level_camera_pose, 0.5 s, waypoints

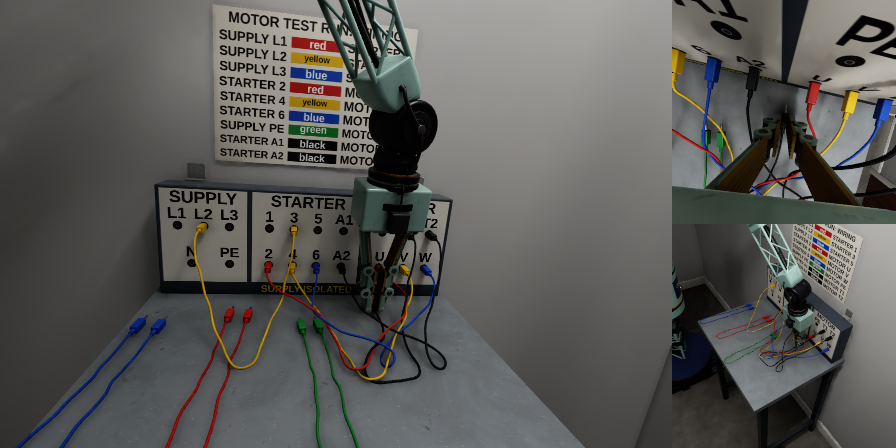R 98 305 618, -3 99 14, 98 0 21, 12. Base. Camera 337, 2 24 97, 100 -7 0
R524576404497599514598500521012 B500500500

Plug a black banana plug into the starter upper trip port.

R520553405498599514599500516000
